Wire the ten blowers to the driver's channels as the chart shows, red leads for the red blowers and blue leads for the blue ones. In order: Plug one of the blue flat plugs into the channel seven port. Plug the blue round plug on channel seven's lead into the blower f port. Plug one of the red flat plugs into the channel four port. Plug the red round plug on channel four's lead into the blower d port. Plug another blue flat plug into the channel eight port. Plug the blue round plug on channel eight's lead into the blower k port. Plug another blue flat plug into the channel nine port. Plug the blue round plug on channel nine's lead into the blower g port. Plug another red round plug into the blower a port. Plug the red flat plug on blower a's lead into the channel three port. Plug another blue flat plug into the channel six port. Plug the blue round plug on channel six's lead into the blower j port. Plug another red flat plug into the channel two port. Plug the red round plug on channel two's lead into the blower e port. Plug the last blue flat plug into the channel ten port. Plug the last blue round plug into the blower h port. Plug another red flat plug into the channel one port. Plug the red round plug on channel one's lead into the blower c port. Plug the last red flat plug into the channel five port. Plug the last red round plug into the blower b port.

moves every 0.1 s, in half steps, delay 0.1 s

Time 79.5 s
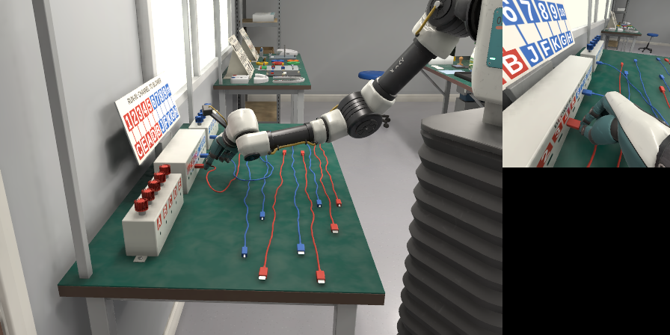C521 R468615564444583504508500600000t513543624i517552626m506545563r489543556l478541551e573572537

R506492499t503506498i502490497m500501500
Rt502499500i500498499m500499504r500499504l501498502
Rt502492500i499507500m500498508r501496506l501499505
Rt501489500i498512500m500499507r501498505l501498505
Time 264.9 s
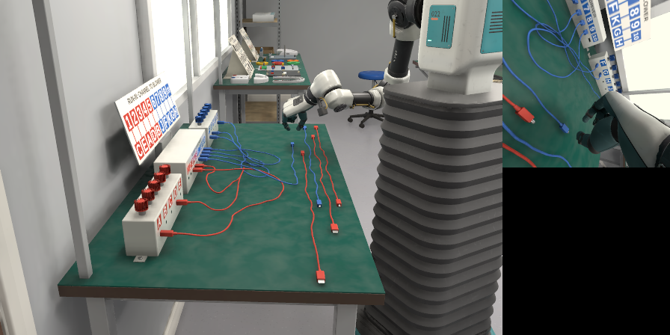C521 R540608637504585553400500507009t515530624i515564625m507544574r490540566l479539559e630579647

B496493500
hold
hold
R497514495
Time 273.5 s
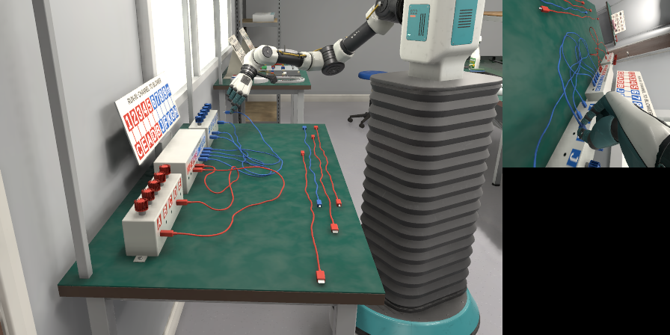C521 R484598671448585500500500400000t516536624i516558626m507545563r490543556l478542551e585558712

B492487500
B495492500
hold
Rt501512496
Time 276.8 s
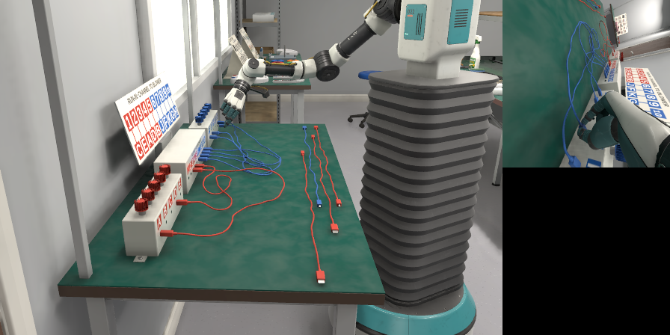C521 R477614679446584498503499400000t516536624i516558626m507545563r490543556l478542551e579563706

R492496501
R493496502502498501500
R497496500
R498494499500498500500t500513496i502486496
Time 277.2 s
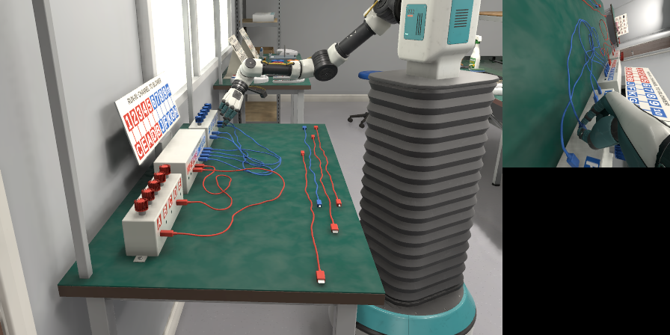C521 R475614679446584498504500400000t516536624i516558626m507545563r490543556l478542551e576562704

Rt500515495i503484494
R500496500t500517494i503482493
Rt501519493i504479492
Rt501521492i504478491
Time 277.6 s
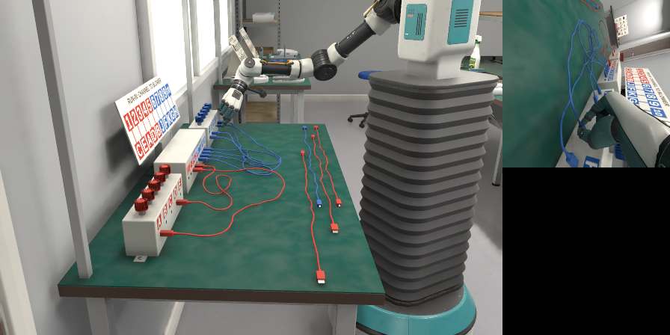C521 R475614679447584497505500400000t516537624i516558626m507545563r490543556l478542551e576562704

R501496498t501523490i503475489
Rt501521491i502478490
Rt502523490i505476489
Rt501517494i503481493
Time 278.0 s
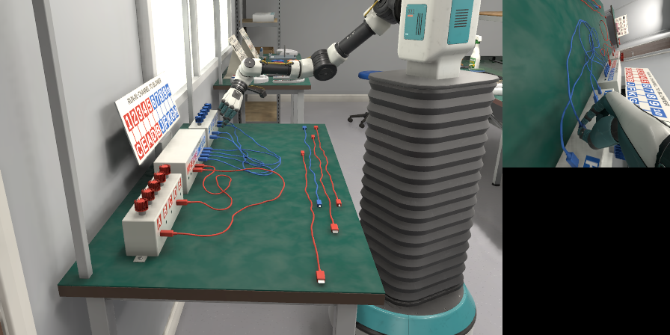C521 R475614679446584497505500400000t516537624i516558626m507545563r490543556l478542551e576562704

R498496499t501513496i503485495
R497496500500498500500t501515495i503484494
R493496502502496501500t500518493i503480492
R490496502502494501500t500521491i503477490
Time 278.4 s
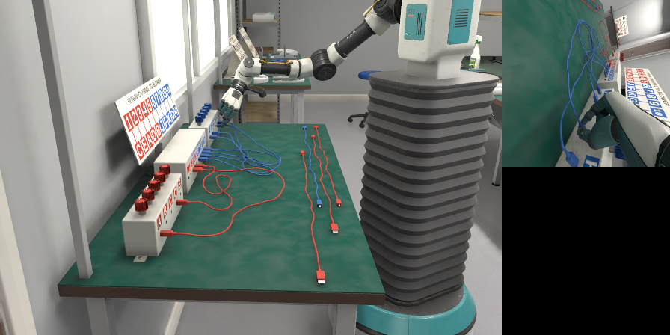C521 R475614680447585497506500400000t516537624i517558626m507545563r490543556l478542551e575561703

R489496501500494500500t501524490i504474489
R487494503500496500500t501526488i504472486
R488494498t501528487i503469484
R491496498502502501500
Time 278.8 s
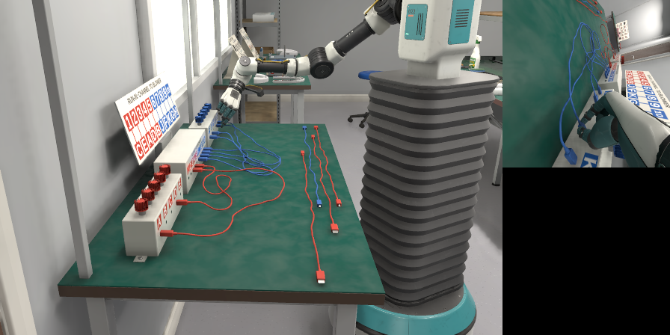C521 R474614680447585495510500400000t517538624i517559627m507545563r490543556l478542551e572559701

R491496498
hold
hold
hold
R501496498t500525489i504471486
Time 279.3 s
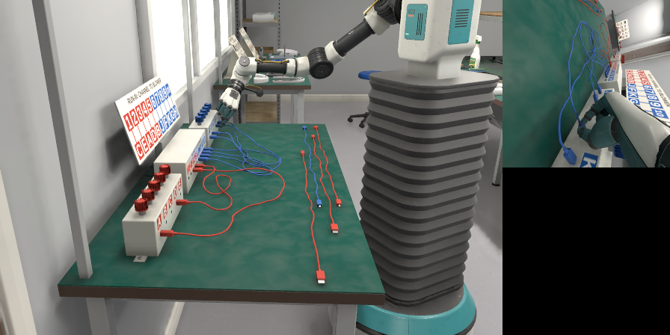C521 R473614680447585495509500400000t517538624i517558626m507545563r490543556l478542551e572559700

R507496498500500500500t499517494i502480492
Rt500506498i501493498
Rt501499500i501501500
Rt501497500i501503500
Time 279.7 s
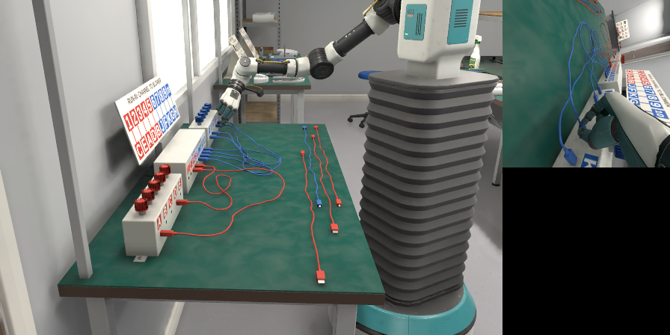C521 R473614680448585495509500400000t516537624i516559626m507545563r490543556l478542551e572560701

Rt501496500i500505500
R504496498t499494500i499505499m500499505r500498504l501498502
Rt499496500i499503499m500499504r500499504l501497503
Ri499500499m500499508r500498507l500498505
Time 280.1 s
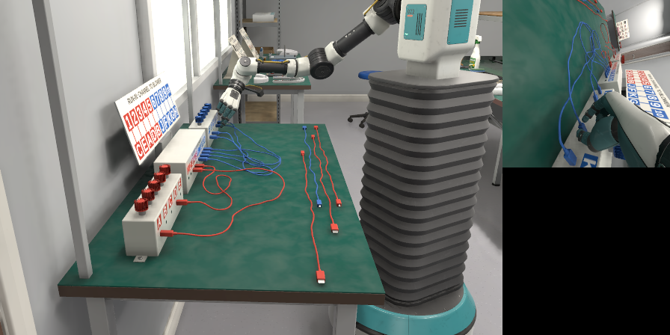C521 R473614680447585495509500400007t517532624i516564626m507544565r490542558l479541552e572560701

Rt499500500m500500504
Rt499500500m499501504r500500504l500500502
Ri500499500m499500502r500500502l501500502
Rm500500502r500500502
Rm500500502
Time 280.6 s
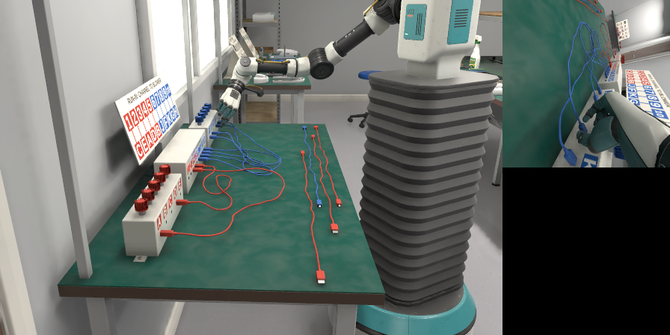C521 R473614680448585495509500400008t515531624i516564625m506544571r490541564l479539557e573560701

R504494498m500500502r500500502l500500502
R507484498
R511472499m500500501
R515458497500506497500m500500501
R519450495501512493500t500497500i500502500
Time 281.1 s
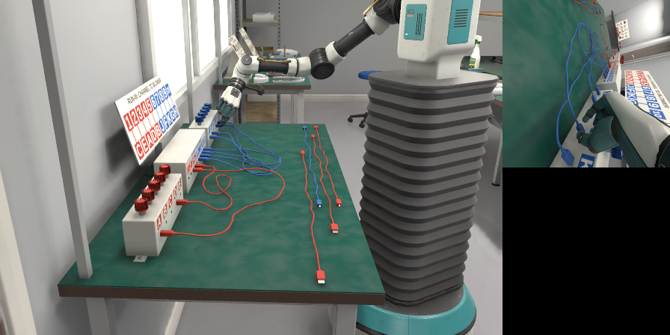C521 R474611679447585495509500400008t515531624i516563625m506544573r490541566l479539559e574560703

R519454490501520490500
R519466487500528484500
R516478487498534480500i499501500
R513484487498534480500
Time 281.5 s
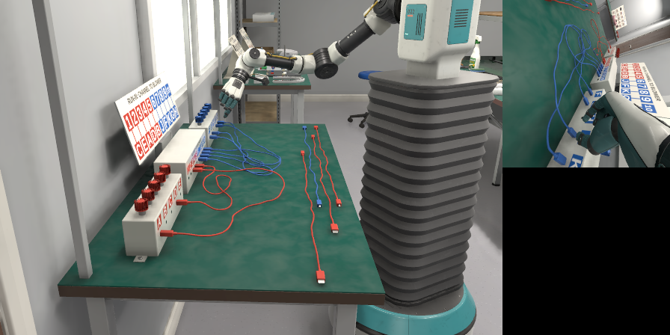C521 R478603678454589503495500400011t515528624i516565625m506544574r490541566l479539559e578561708

R510490488497534482500
R510492488494534482500
R509494489494534482500
R509494489493534484500
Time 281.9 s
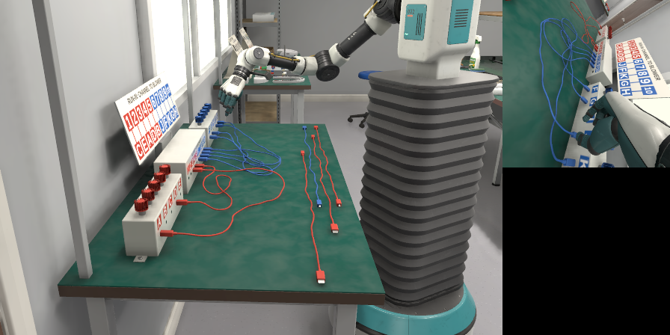C521 R481602676469595510470500405011t515528624i515565625m506544574r490541566l479539559e579563706

R509494489493534484500
R511496491491534482500
R511494491490534484500
R509494492489534485500
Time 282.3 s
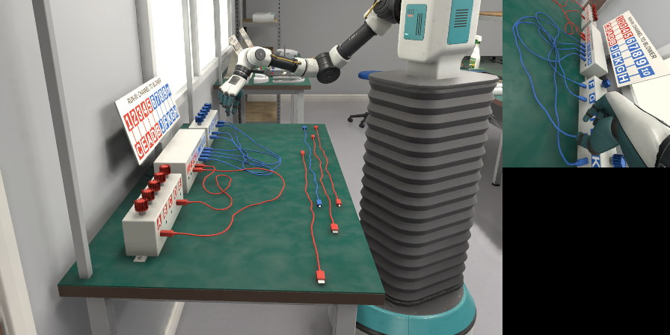C521 R483601674484598510447500415011t515528624i515565625m506544574r490541566l479539559e579565703

R509494492487534487500
R512494492487534487500
R512496492487534487500
R511496491486534488500
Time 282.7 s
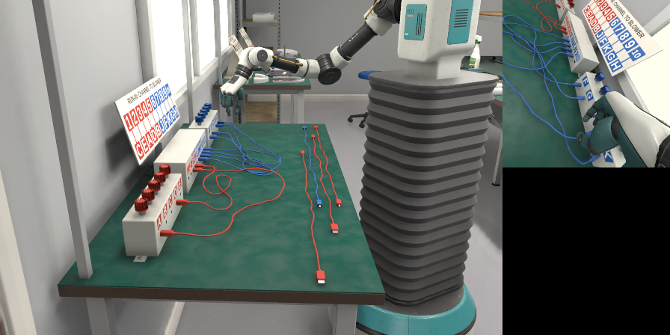C521 R485601673497600504427500431011t515528624i515565625m506544574r490541566l479539559e580566703

R511496493485534490500
R511496493484534492500
R511494493484534492500
R514496493484534492500
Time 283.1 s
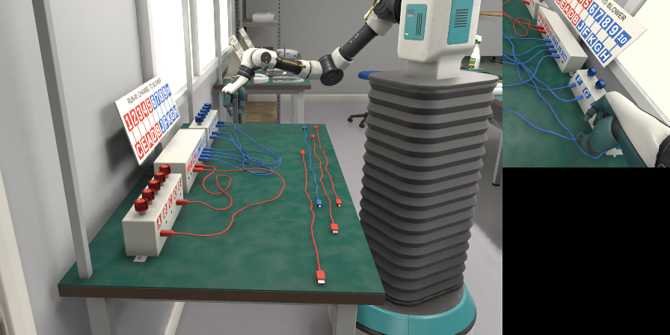C521 R487601671504600492412500452011t515528624i515565625m506544574r490541566l479539559e583567704

R514494493482532493500
R514496493481532495500
R511496493481534497500
R514496493481534497500
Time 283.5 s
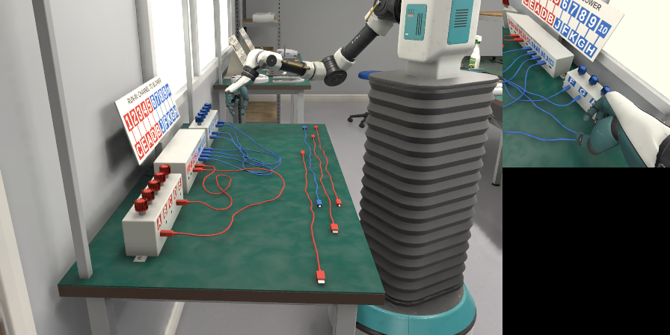C521 R489600669506597478403500475011t515528624i515565625m506544574r490541566l479539559e587568707

R514496493481534497500
R514496493481534497500
R515498492482534500500
R515498492480534502500
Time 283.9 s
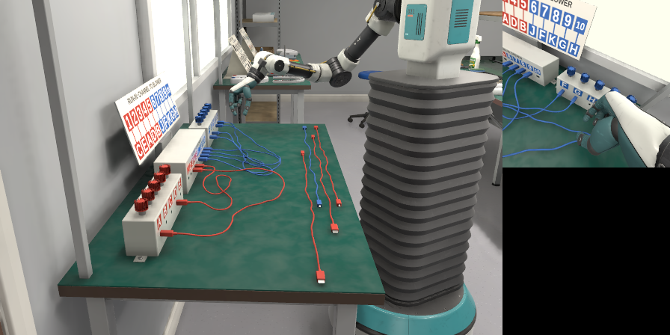C521 R492600667500593464400500500011t515528624i515565625m506544574r490541566l479539559e592570710

R515498492482532503500
R512496492485530503500
R512496492486524504500
R509498495489518504500
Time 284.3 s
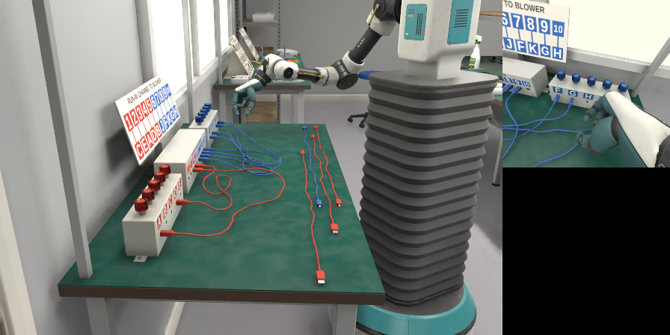C521 R494600665489588453403500523011t515528624i515565625m506544574r490541566l479539559e598573711

R505498497494510501500
hold
hold
hold
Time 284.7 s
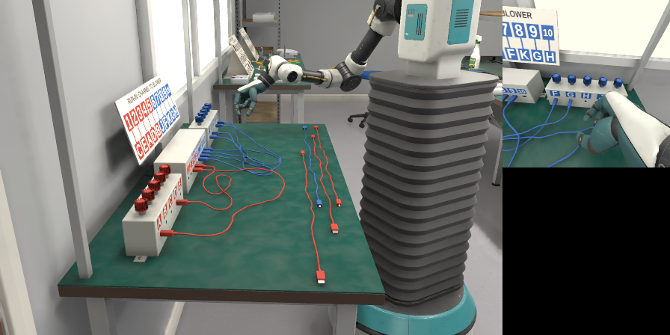C521 R495600665484585450405500532011t515528624i515565625m506544574r490541566l479539559e601574710

R501498498
hold
R501500498
hold
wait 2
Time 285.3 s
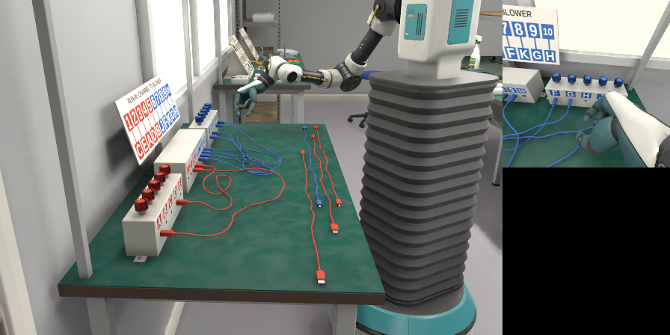C521 R495600665484585450405500532011t515528624i515565625m506544574r490541566l479539559e601574710

B500501500
B502505501
B504511502
R501496493 B506518504
B508524505
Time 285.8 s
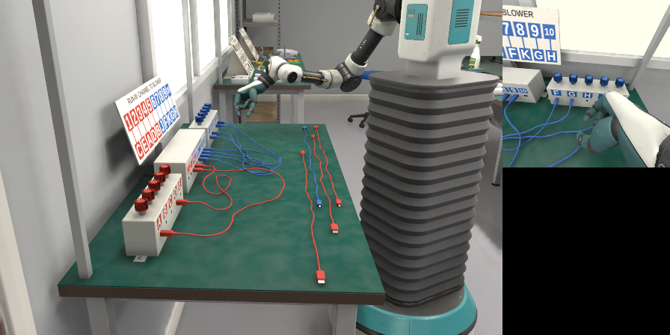C521 R495600663484585449405501531011t515528624i515565625m506544574r490541566l479539559e601574707

B510529506
B512534507
B514539509
B516544510
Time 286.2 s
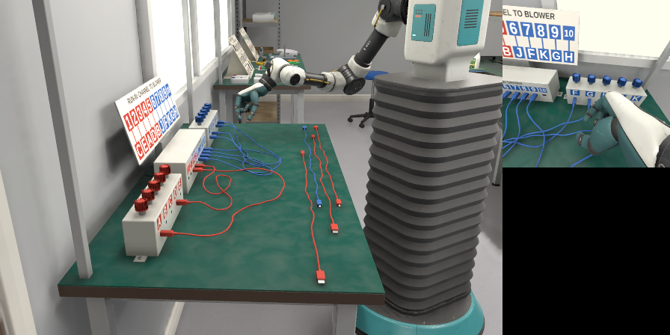C521 R496600646485585449404500530011t515528624i515565625m506544574r490541566l479539559e601575693

B517548510
B518553511
B519557512
B521560513
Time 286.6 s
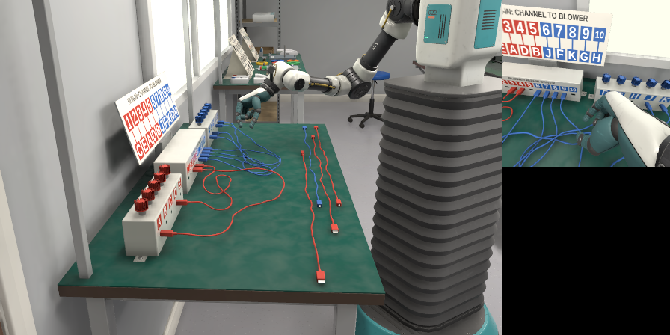C521 R498600620486585449404501527011t515528624i515565625m506544574r490541566l479539559e602575670

B522563513
B523566514
B523568514
B524569515
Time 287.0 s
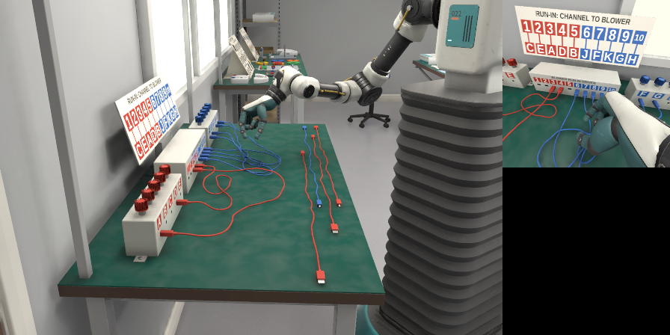C521 R502600586488585448403501523011t515528624i515565625m506544574r490541566l479539559e604575640

B524569515
B524570515
B524570515
B524570515
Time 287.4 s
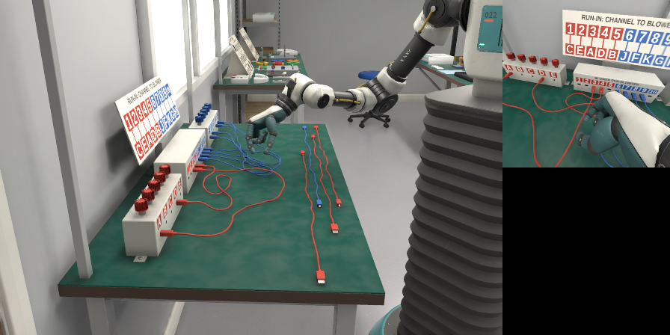C521 R508600548491585448402501518011t515528624i515565625m506544574r490541566l479539559e608575607

B523568514
B522566514
B522565514
B522563513
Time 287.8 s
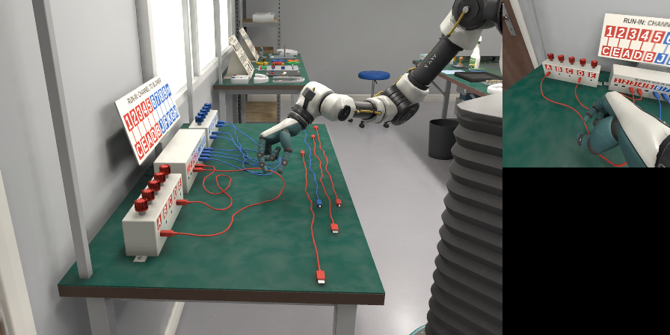C521 R516600510493585448401500514011t515528624i515565625m506544574r490541566l479539559e613574574

B521559512
B519555512
B517551511
B516548510
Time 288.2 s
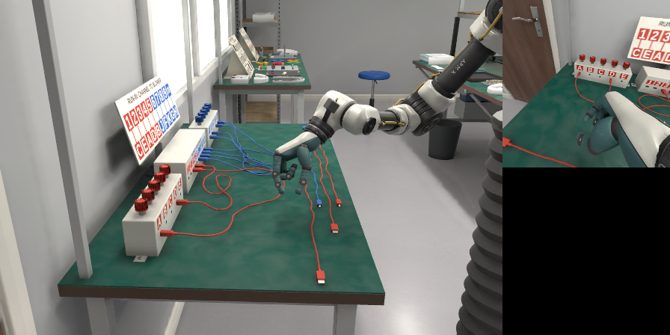C521 R524600478495585448401500510011t515528624i515565625m506544574r490541566l479539559e618574545

B515543509
B514538508
B511532507
B509527506
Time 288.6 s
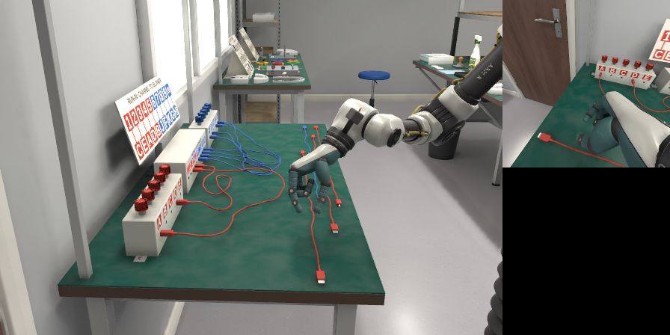C521 R531600455496585447400500508011t515528624i515565625m506544574r490541566l479539559e623574525

B508521505
B506516503
B503510502
hold
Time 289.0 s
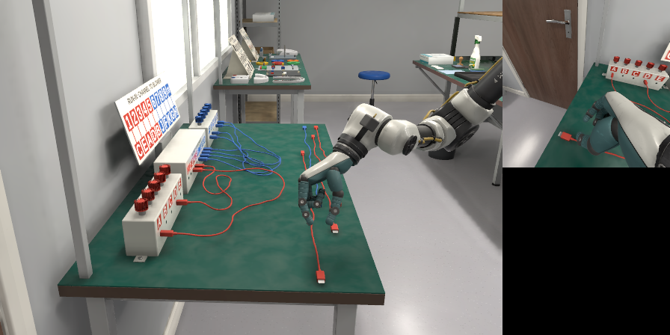C521 R534600443497585447400500506011t515528624i515565625m506544574r490541566l479539559e626574514

hold
hold
hold
hold
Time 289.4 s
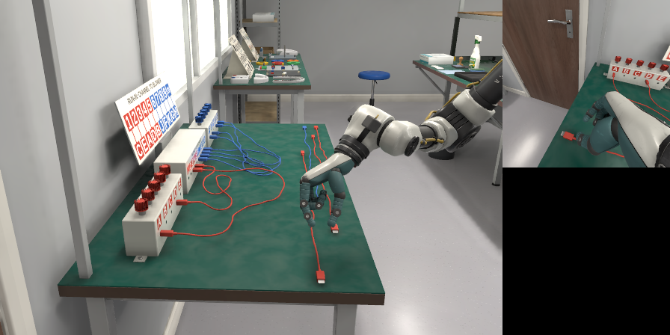C521 R535600443497585447400501506011t515528624i515565625m506544574r490541566l479539559e626574513

hold
hold
hold
hold
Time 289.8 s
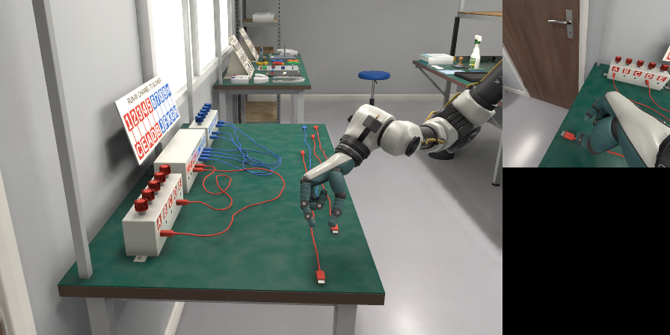C521 R535600442497585447400500506011t515528624i515565625m506544574r490541566l479539559e626575513

R501512490
R500528479
R499542470
R497552469
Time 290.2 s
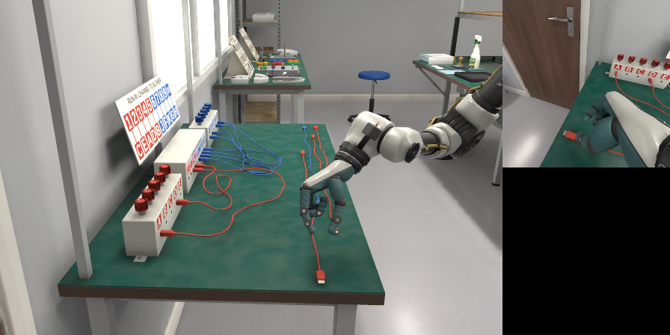C521 R535604439497585447400500506011t515528624i515565625m506544574r490541566l479539559e627577509

R497558472499502502500
R500558479
R500552487
R501540493
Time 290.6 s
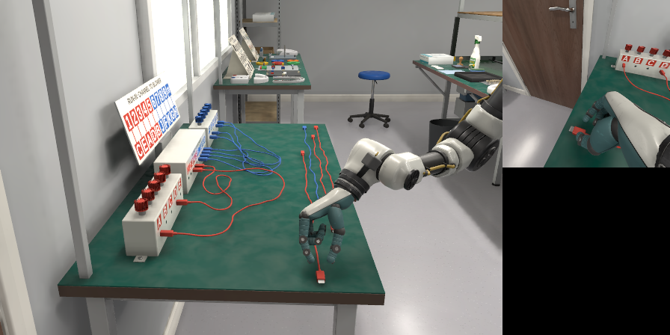C521 R534617434497585447400500507011t515528624i515565625m506544574r490541566l479539559e631582499

R501526498
R503514500
R503506500
hold
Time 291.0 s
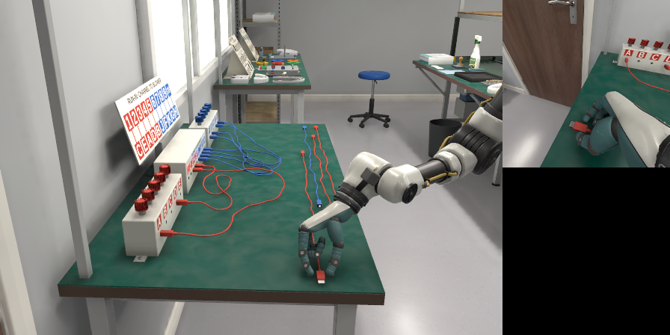C521 R534623434496585447400500507011t515528624i515565625m506544574r490541566l479539559e632583496

hold
Rt500504500i501495500
hold
Ri500494500
Rt499505500i500495500
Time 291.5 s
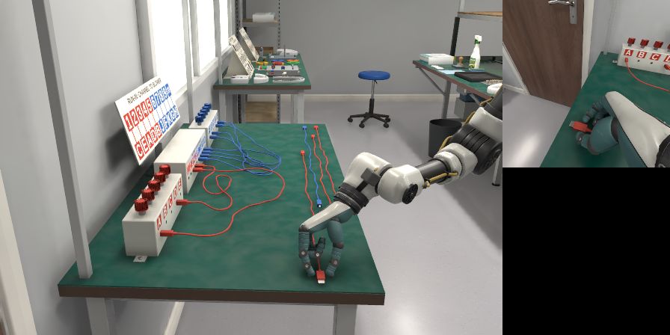C521 R534623434496585447400500507009t516529624i516562626m506544574r490541566l479539559e632583496

Ri500495500
Rt499500500i500497500
Rt500506498i501494498m500500499r500500499
Rt500511496i502489495m500500497r500500497l500500498
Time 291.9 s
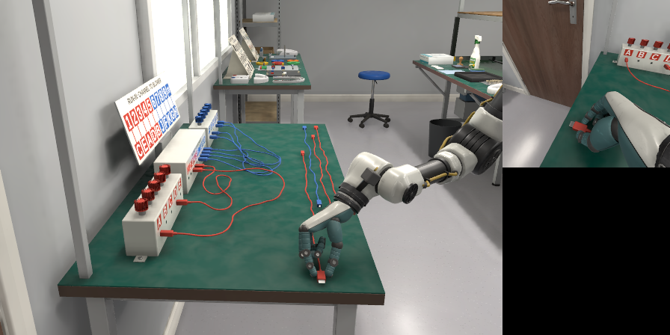C521 R534623434496585447400500507006t516531625i516559626m506544574r490541566l479539559e632583496

Rt501515495i503486494l501500497
Ri502488495m500500497r500500497
Ri502488496m500500497r500500497l501501497
Rm500500497r500500497
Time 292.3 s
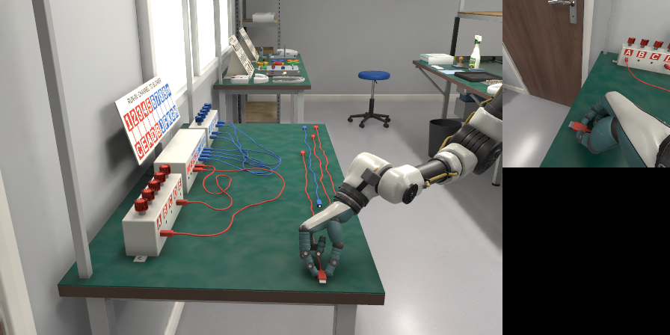C521 R534623434496585447400500507004t516531624i517557625m506544571r490541563l479539557e632583496

Rm500500497r500500497l500500498
Rm500500497r500500497l500500498
hold
R501492498t501521493i503481492m500500497r500501497l500501498
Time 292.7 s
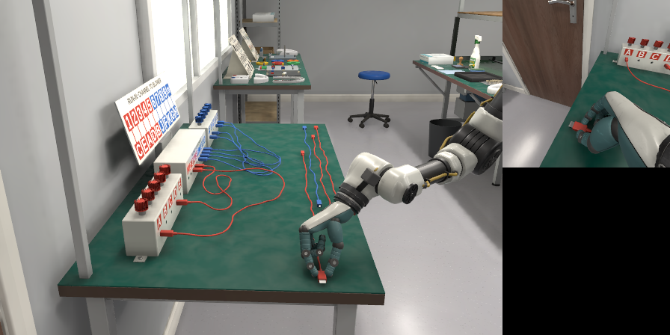C521 R534623434497585447400500507004t516532624i516557625m506544568r490541560l479540554e632583496

R501484498t501522492i503480491m500500497
R500468500t502519494i503482493
R500450500502502501500t501512496i502489496m500501497r499501498l500501499
R499436510502510501500t501510497i501491497
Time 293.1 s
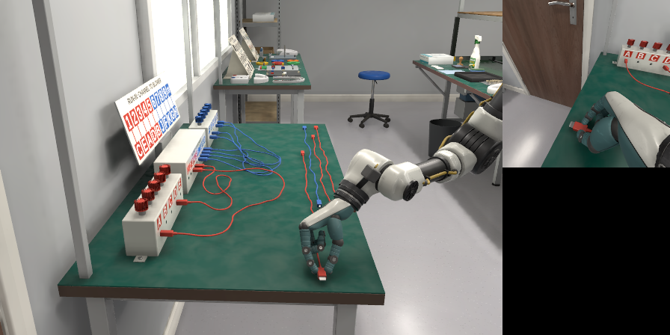C521 R534620434496585447400500507003t515532624i516557625m506544564r490541557l479540552e632582497

R499430523500520500500i501491497l500501499
R497438534500530500500r500501499
R495452540500536500500
R495468543500538500500t502512497i502488496r500501500
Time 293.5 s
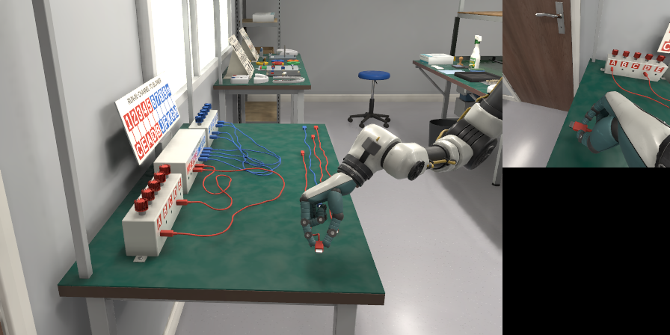C521 R533607439489585448402500521005t515532624i516558625m506545562r490542556l478542551e631581501

R495476543502538501500t502515496i503486495
R495480543502536501500t502517495i503484494
R494482542500536500500t502519493i503481492
R494484542500538500500t502516495i502483494
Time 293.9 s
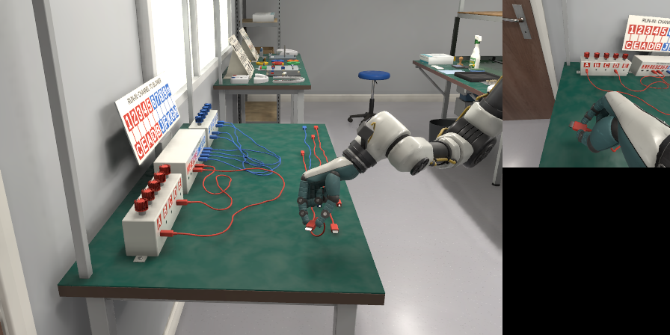C521 R531602448475585453411499546004t516533624i517558626m506545562r490543556l478542551e631581503

R494484542503538500500t501509498i501490497
R494486542503538500500
R495486540500538500500t501511497i502489496
R495486540500538500500t501510497i502490497
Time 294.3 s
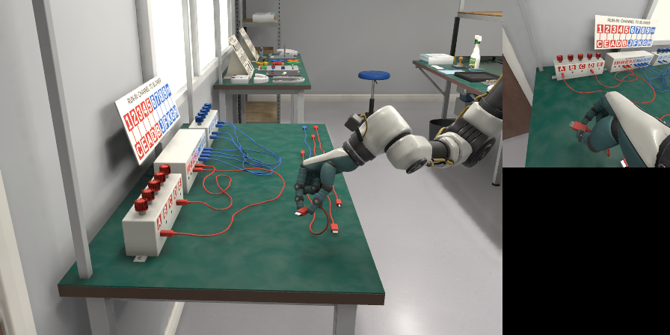C521 R529599458463585463428499569005t516532624i516558626m507545562r490543556l478542551e630580502

R494484542502538501500
R494484542503538500500
R494484542501538498500
R492484540500538500500
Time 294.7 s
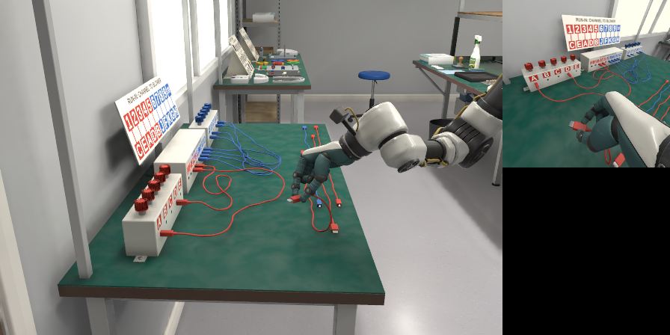C521 R527597468454585475450499587004t516532624i516559626m507545562r490543556l478542551e627580499

R492484540500538500500
R492484540503538500500
R494484539503536500500
R494486539500536500500
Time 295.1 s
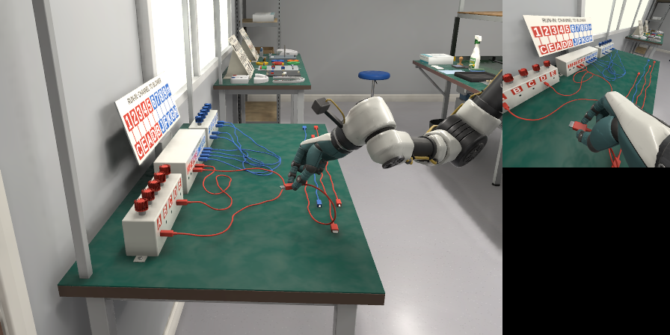C521 R525594477449585489476499597004t516532624i516559626m507545562r490543556l478542551e622578497

R494484539500536500500
R496486533501530498500
R497488526501524498500
R499492517500516500500
